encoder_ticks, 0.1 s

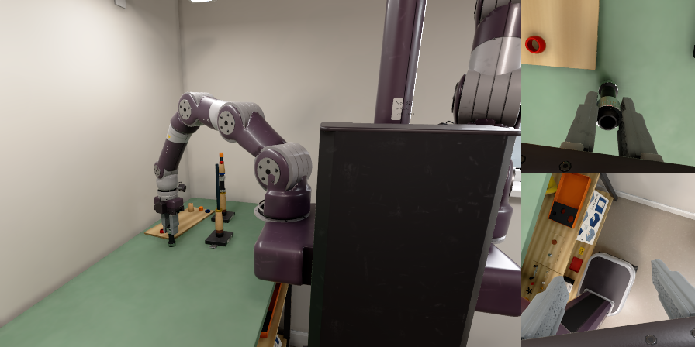R joints 27 -18 20 138 38 44 96, 285 -195 288, 24 36 -90, 51 -84 -20, 94. L joints 64 53 15 76 -1 35 101, 267 615 62, 0 1 -100, -26 -97 -1, 26. Torso joints 799. Base. Camera -539 104 504, 94 21 -25, 22 -98 0
2351,1840,2271,3617,2484,2550,3135,94,2775,2653,2218,2916,2040,2451,3203,26,799,0,0,2048

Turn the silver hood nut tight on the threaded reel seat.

2347,1840,2269,3617,2483,2550,3141,94,2775,2664,2220,2906,2038,2453,2906,0,799,0,0,2048
